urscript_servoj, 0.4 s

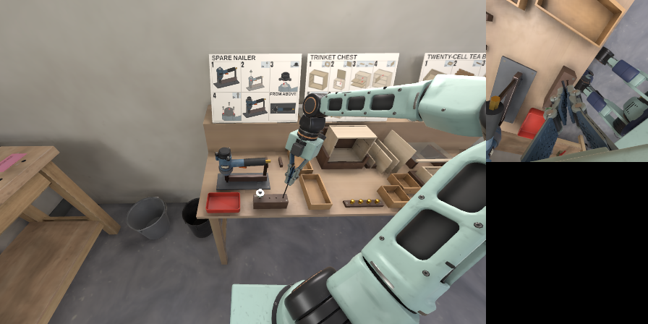R joints 62 42 72 108 -32 70 -114, 431 -35 967, -16 13 -98, -68 -73 1, 3. Torso joints 332. Base. Camera 2 136 1472, 72 1 -70, 2 -100 0
servoj([1.0784, 0.7265, 1.2557, 1.8896, -0.5666, 1.2169, -1.9888])
rq_move(250)
set_torso([0.332])
set_base([0.000, 0.000, 0.0000])

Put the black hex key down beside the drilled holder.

servoj([1.0677, 0.7371, 1.2380, 1.9007, -0.5807, 1.1922, -1.9785])
rq_move(255)
